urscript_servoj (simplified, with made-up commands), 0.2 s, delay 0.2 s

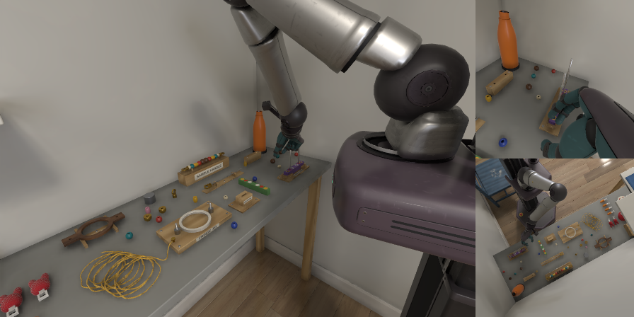R joints -6 57 -44 128 5 -25 92, 384 -303 157, 44 -11 -89, -18 -98 3, 32, tips 15 23 124, 23 71 125, 6 70 125, -10 40 65, -21 39 59. Torso joints 810. Base. Camera 132 458 468, 46 -80 -39, -88 -48 -5
servoj([-0.1005, 0.9931, -0.7614, 2.2371, 0.0950, -0.4333, 1.5971])
rq_move(170)
set_thumb([0.015, 0.023, 0.124])
set_index([0.023, 0.071, 0.125])
set_middle([0.006, 0.070, 0.125])
set_ring([-0.010, 0.040, 0.065])
set_little([-0.021, 0.039, 0.059])
set_torso([0.810])
set_base([0.000, 0.000, 0.0000])

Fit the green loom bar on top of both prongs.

servoj([-0.2990, 1.2389, -0.6622, 2.1315, 0.4445, -0.4341, 1.7034])
rq_move(164)
set_thumb([0.015, 0.022, 0.124])
set_index([0.023, 0.072, 0.125])
set_middle([0.006, 0.071, 0.125])
set_ring([-0.010, 0.040, 0.066])
set_little([-0.021, 0.039, 0.060])
